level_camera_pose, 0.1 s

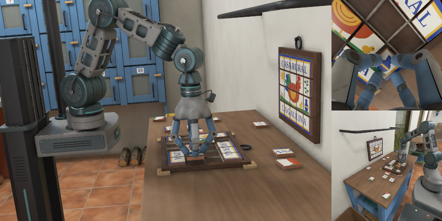R 57 351 1007, 0 100 0, 3 0 -100, 29, tips 0 -24 158, 24 0 157, 0 25 158, -25 0 157. Base. Camera 1224, -2 22 97, 100 8 0
R514588502500600500503500400029t500500500i500500500m500500500r500500500 B500500500

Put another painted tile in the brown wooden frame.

R515589502500600500502500400014t500513494i481500491m500481491r519500491
